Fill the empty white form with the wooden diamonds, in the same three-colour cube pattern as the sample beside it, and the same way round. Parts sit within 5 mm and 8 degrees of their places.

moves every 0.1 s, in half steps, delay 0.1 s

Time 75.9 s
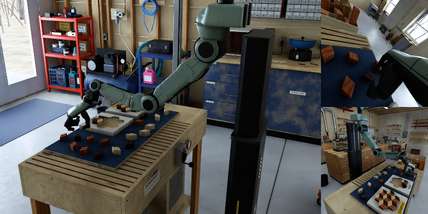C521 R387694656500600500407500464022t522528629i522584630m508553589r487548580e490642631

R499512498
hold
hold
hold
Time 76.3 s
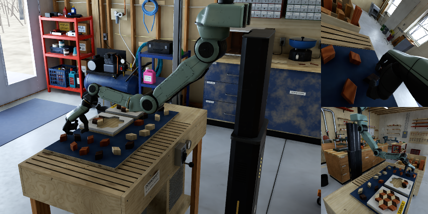C521 R387697655500600501407500463022t522528629i522584630m508553589r487548580e490642631

R500512500t500502500
R503524501500498500500t500503499i500498499m500500499r500500499
R503518501t500501499i500499500m499500500r500500501
Rr500500501
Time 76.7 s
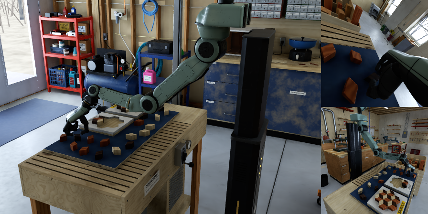C521 R387700655500600500407500463019t522530629i523583630m508553589r487548579e490642631

Rt500502500i500497500m500500499r500500499
Rt500500501i500500501m500500501r500500499
Rt500502500i500498500m501500500r500500499
Ri500498500m500500501r500500501
Rt500504500i501495500
Rt500504500i501495500
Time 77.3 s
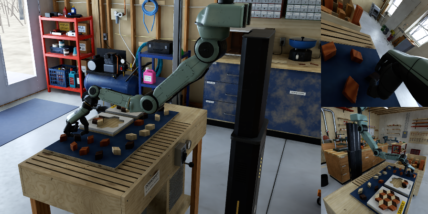C521 R387700655500600501407500463016t522531628i523581630m508552589r487548579e490642631

Ri501495500
Rt500499500i499500500
Rt500500499i500498499m500500499r500500499
Rt501503498i501495497m500500496r500500496
